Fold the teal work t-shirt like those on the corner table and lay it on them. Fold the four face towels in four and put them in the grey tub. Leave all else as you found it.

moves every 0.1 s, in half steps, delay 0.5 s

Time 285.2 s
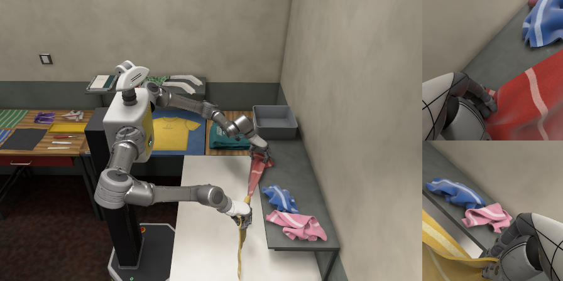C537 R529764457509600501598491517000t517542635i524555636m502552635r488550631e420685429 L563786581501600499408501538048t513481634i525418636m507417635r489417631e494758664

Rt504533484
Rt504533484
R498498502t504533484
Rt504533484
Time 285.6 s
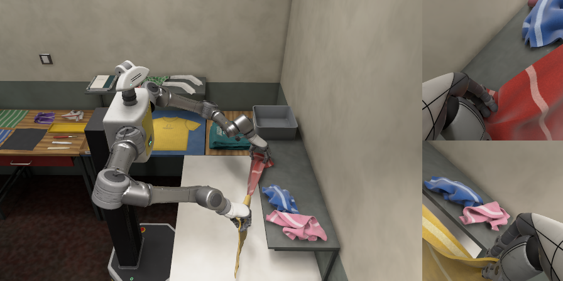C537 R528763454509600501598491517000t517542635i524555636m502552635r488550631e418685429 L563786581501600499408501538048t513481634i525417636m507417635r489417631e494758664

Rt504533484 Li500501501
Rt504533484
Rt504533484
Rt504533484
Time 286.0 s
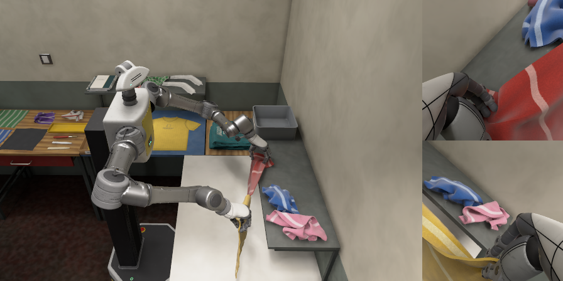C537 R528763454509600501598491517000t517542635i524555636m502552635r488550631e417685429 L563786581501600499408501538048t513481634i525417635m507417635r489417631e494758664

Rt504533484
Rt504533484
Rt504533484 Li501500500m499498501
Rt504533484
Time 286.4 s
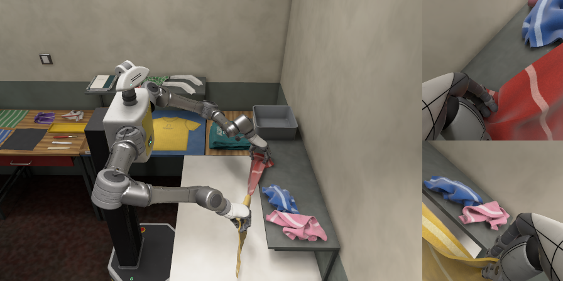C537 R528763454509600501598491517000t517542635i524555636m502552635r488550631e418685429 L563786581501600499408501538048t513481634i525417636m507417635r489417631e494758664

Rt504533484
Rt504533484
Rt504533484
Rt504533484
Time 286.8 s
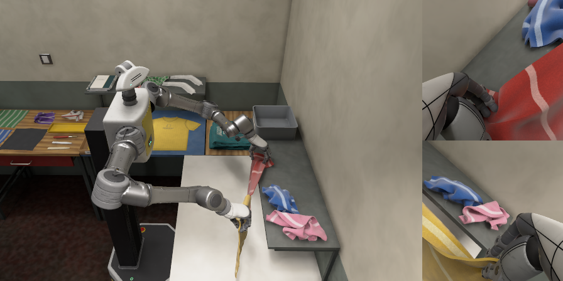C537 R528763454509600501598491517000t517542635i524555636m502552635r488550631e418685429 L563786581501600499408501538048t513481634i525417636m507417635r489417631e494758664

Rt504533484
Rt504533484
Rt504533484
Rt504533484 Li500501500
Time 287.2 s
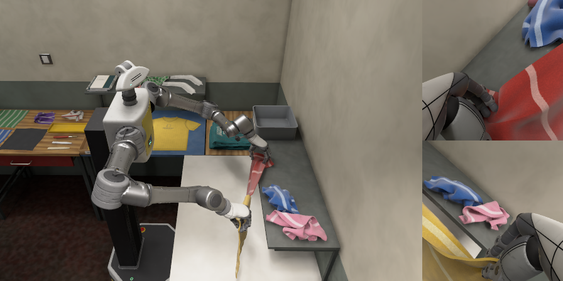C537 R528763454509600501598491517000t517542635i524555636m502552635r488550631e418685429 L563786581501600499408501538048t513481634i525417636m506417635r489417631e494758664

Rt504533484 Li500501499
Rt504533484
Rt504533484
Rt504533484
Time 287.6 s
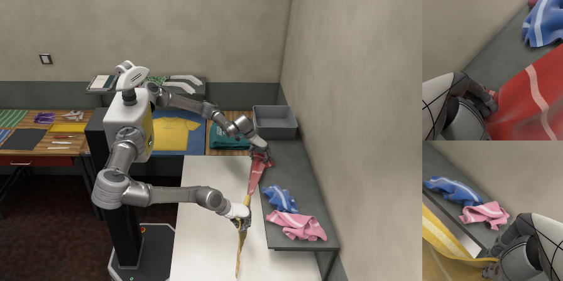C537 R528763454509600501598491517000t517542635i524555636m502552635r488550631e418685429 L563786581501600499408501538048t513481634i525417636m506417635r489417631e494758664

Rt504533484
Rt504533484
Rt504533484
Rt504533484 Li500501501
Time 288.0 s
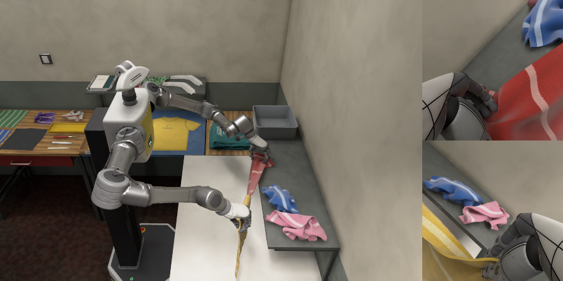C537 R528763454509600501598491517000t517542635i524555636m502552635r488550631e418685429 L563786581501600499408501538048t513481634i525417635m506417635r489417631e494758664

R496496500t504533484
R496496494t504533484
R493494488t504533484
R493494484t504533484
R493494484t504533484 Lm500498500
R493494486t504533484 Li501500500
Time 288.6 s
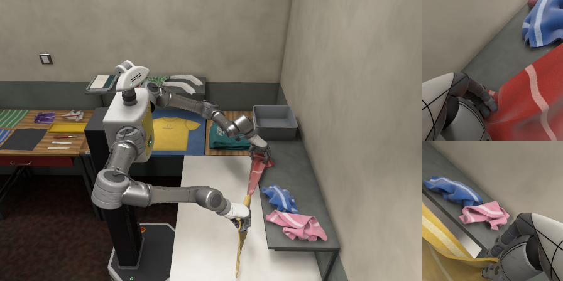C537 R528763454509600501598491517000t517542635i524555636m502552635r488550631e418685429 L563786581501600499408501538048t513481634i525417635m506417635r489417631e494758664

R493494488t504533484
Rt504533484
Rt504533484
Rt504533484 Lm499499501
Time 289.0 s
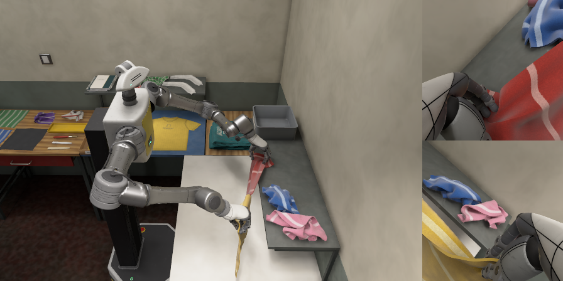C537 R527763451509600501598491517000t517542635i524555636m502552635r488550631e416686429 L563786581501600499408501538048t513481634i525418636m506417636r489417631e494758664

Rt504533484 Li499502500
Rt504533484 Li499502499
Rt504533484
Rt504533484 Lm500499500
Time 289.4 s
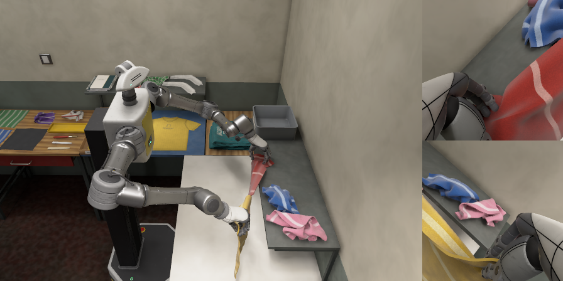C537 R526762449509600501598491517000t517542635i524555636m502552635r488550631e414686429 L563786581501600499408501538048t513481634i526417636m507417635r489417631e494758664

Rt504533484
Rt504533484
Rt504533484
Rt504533484 Li499502500
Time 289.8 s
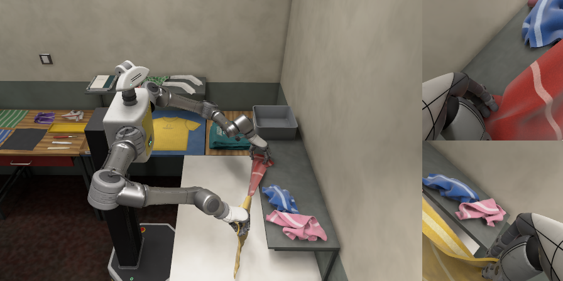C537 R526762449509600501598491517000t517542635i524555636m502552635r488550631e414686429 L563786581501600499408501538048t513481634i525417636m506417635r489417631e494758664

Rt504533484
R499498508t504533484 L500502504502498500500t499503500i499498501m500495501r500496500
R503502520t504533484 L504502504502494500500t499507500i499493501m500491501r500493500
R508504531t504533484 L506502504500490502500t498510499i499488500m500486500r500490500
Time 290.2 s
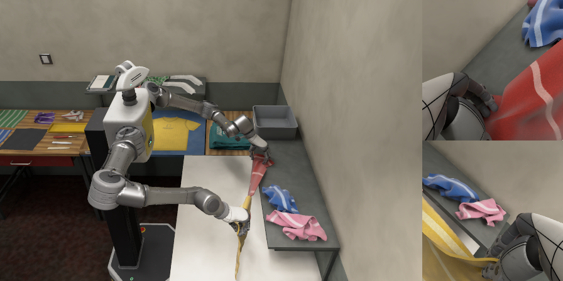C537 R526762449509600501598491517000t517542635i524555636m502552635r488550631e414686429 L563786581500600499408501538048t513481634i525417635m506417635r489417631e494758664

R513504535t504533484 L508502501500488502500t498511500i499485500m500482500r500490500
R513504537t504533484 L510502501500488500500t499507500i499487499m500485500r500493500
R511504535t504533484 L510502499500490500500i500492499m500489500
R509504535t504533484 L510502499502490502500i500497499
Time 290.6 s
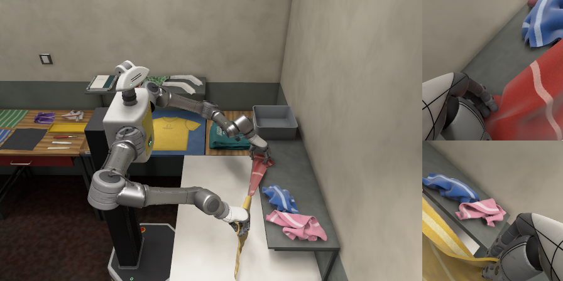C537 R526762449509600501598491517000t517542635i524555636m502552635r488550631e415686429 L564786581501600500408501538049t513482634i525417635m506417635r489416631e494758664

R509504535t504533484 L514502499502492502500i500501500m499496500
R511506535t504533484 L518502499500494500500i500503500m499498500
R513504535t504533484 L522502498500494500500i501504500m500499500
R513504535t504533484 L526502498500494500500t500499500m500497500
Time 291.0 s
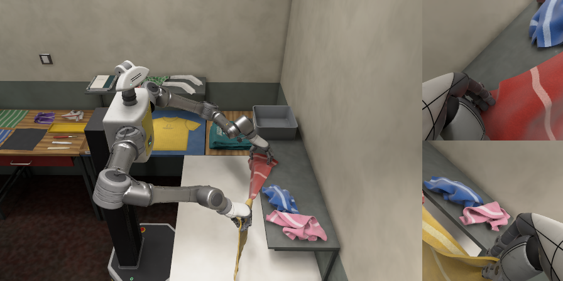C537 R529764456508600501598492517000t517542635i524555636m502552635r488550631e419685429 L565786580501600499405501531078t511494634i524400636m507401635r489404631e495759662

R513506535t504533484 L526500498500494500500t500492500i500506501m500502501r500502500
R510504527t504533484 L520500501500494500500t501486500i500509502m500504501r500503500
R503500516t504533484 Lt501485500i500508501m500505501e505490492
R498498506t504533484 Lt500491500i500506500m500503500r500504500
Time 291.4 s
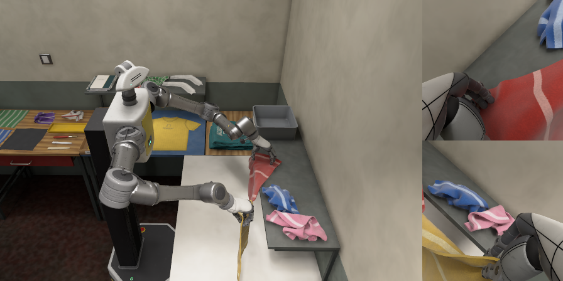C537 R532765463508600501598492517000t517542635i524555636m502552635r488550631e425685430 L569786579501600500403500526081t511495634i524398635m506398635r489403631e496758658

Rt504533484 Lt500497500m500503500r500505500
Rt504533484 Li500504500m500503500r500506500
Rt504533484 Lm500503500r500505500
Rt504533484 L498504502r500504500
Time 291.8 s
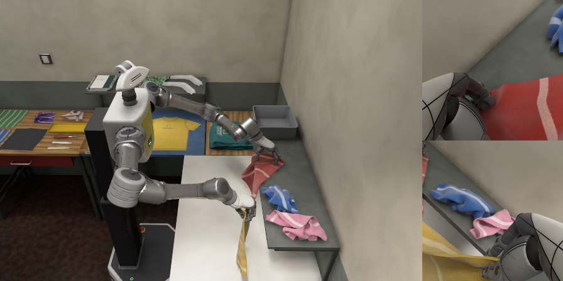C537 R535767469508600501598492517000t517542635i524555636m502552635r488550631e430685431 L574786578500600500402500522070t512489634i525405636m507402635r489405631e498756655

Rt504533484 Lm500502500r500503500
Rt504533484
Rt504533484 Lt500501500
Rt504533484 Lr500501500
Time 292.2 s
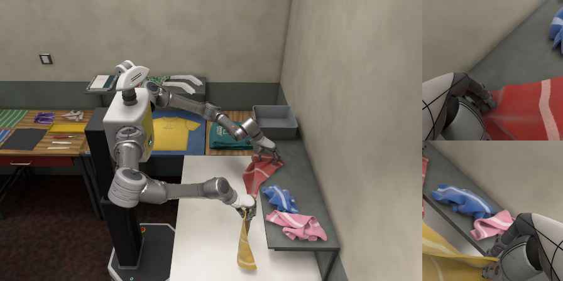C537 R535767470508600501598491517000t517542635i524555636m502552635r488550631e431685431 L574786578501600500402501521058t513482634i525410636m507407635r489411631e498755655

Rt504533484
Rt504533484
Rt504533484
Rt504533484
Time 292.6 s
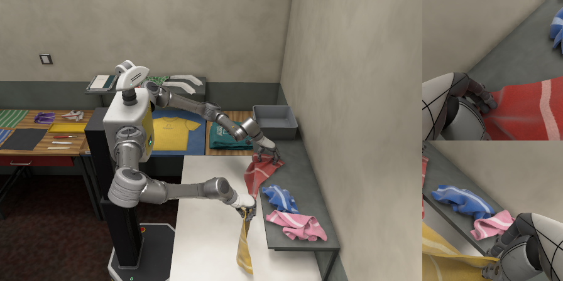C537 R535767470509600501598491517000t517542635i524555636m502552635r488550631e431685431 L574786578501600500402501521057t513483634i525411636m507409635r489415631e498755655

Rt504533484
Rt504533484
Rt504533484
Rt504533484
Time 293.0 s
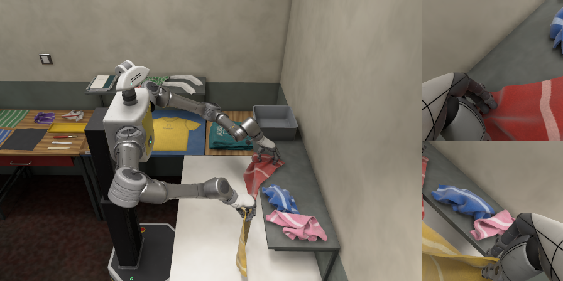C537 R535767470508600501598491517000t517542635i524555636m502552635r488550631e431685431 L574786578501600500402501521057t513483634i525411636m507409635r489416631e498755655

Rt504533484
Rt504533484
Rt504533484
Rt504533484
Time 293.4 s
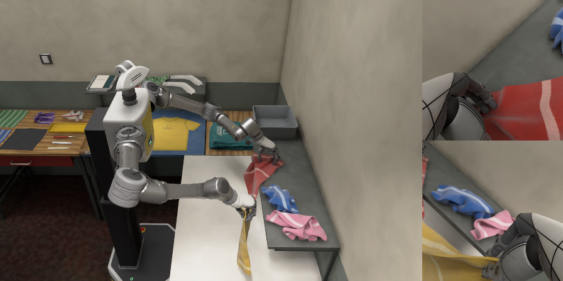C537 R535767470509600501598491517000t517542635i524555636m502552635r488550631e431685431 L574786578501600500402501521057t513483634i525411636m507409635r489416631e498755655

Rt504533484
Rt504533484
Rt504533484
Rt504533484
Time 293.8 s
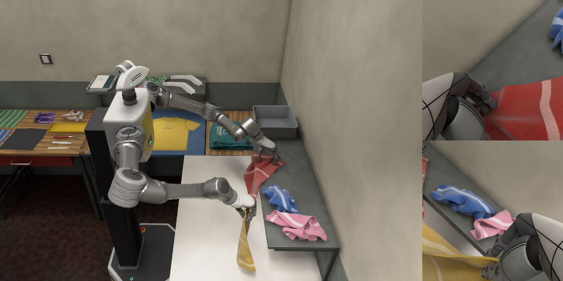C537 R535767470509600501598491517000t517542635i524555636m502552635r488550631e431685431 L574786578501600500402501521057t513483634i525411636m507410635r489416631e498755655

Rt504533484
Rt504533484
Rt504533484
Rt504533484
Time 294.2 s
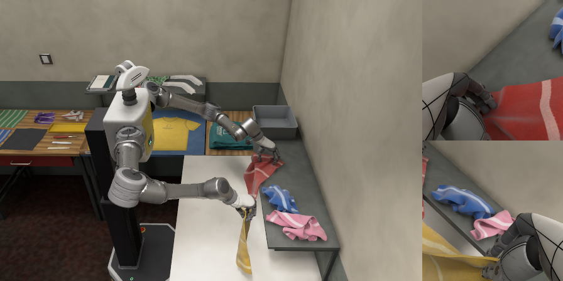C537 R535767470508600501598491517000t517542635i524555636m502552635r488550631e431685431 L574786578501600500402501521057t513483634i525411636m507410635r489416631e498755655

Rt504533484
Rt504533484
Rt504533484
Rt504533484
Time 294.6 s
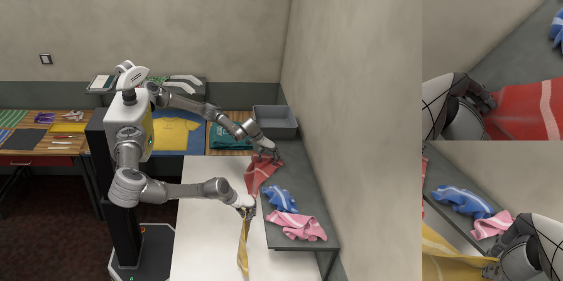C537 R535767470508600501598491517000t517542635i524555636m502552635r488550631e431685431 L574786578501600500402501521057t513483634i525411636m507410635r489416631e498755655

Rt504533484
Rt504533484
Rt504533484
Rt504533484
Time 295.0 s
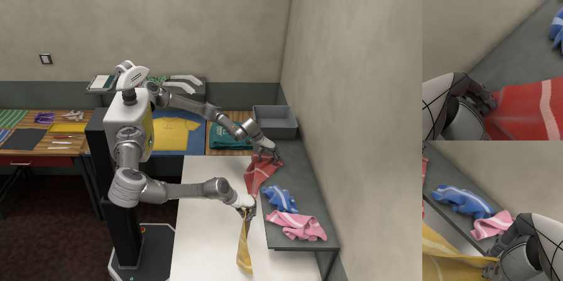C537 R535767470508600501598491517000t517542635i524555636m502552635r488550631e431685431 L574786578501600500402501521057t513483634i525411636m507410635r489416631e498755655

Rt504533484
Rt504533484
Rt504533484
Rt504533484
Rt504533484
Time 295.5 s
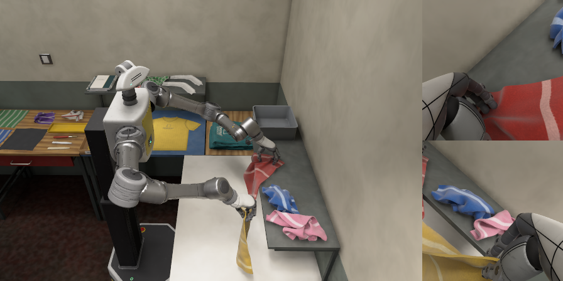C537 R535767470508600501598491517000t517542635i524555636m502552635r488550631e431685431 L574786578501600500402501521057t513483634i525411636m507410635r489416631e498755655

Rt504533484 L498502504t500494499i500505499m500502500
Rt504533484 L500502504t501482497i499511498m500506499
Rt504533484 Lt502470493i499518497m500509498r500501500
Rt504533484 Lt502470491i499518497m500511498r500504500
Rt504533484 L498500502t501479493i499515497m500510499r500506500
Rt504533484 Lt500487496i499512498m500509500r500508500
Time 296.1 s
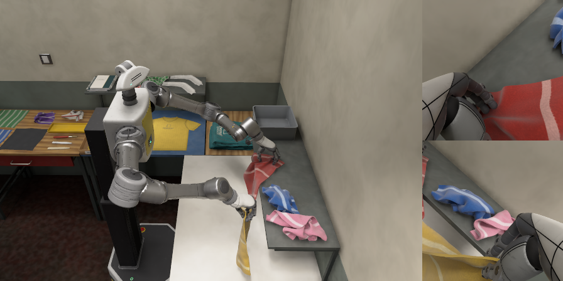C537 R535767470508600501598491517000t517542635i524555636m502552635r488550631e431685431 L574786578501600500402501521056t513483634i525411636m507410635r489416631e498755655

Rt504533484 Lt499490497i499512498m500507500r500507500
Rt504533484 Lt499489497i499514497m500506500r500507500
Rt504533484 Lt499490497i499513496m500506499r500506500
Rt504533484 Lt500489496i499514496m500506499r500506500
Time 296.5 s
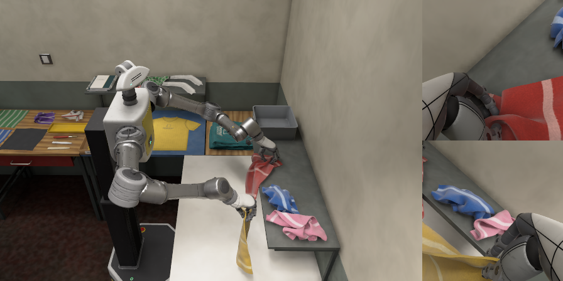C537 R535767470508600501598491517000t517542635i524555636m502552635r488550631e431685431 L575786578500600500402500521014t518455628i524428633m507421633r489418631e498755655

Rt504533484 Lt500488495m499506498r500505500
Rt504533484 Lt500487494i498515495m499506498r500504500
Rt504533484 Lt500486494i498515495m500507498r500503500
Rt504533484 Lt500486494r500503500
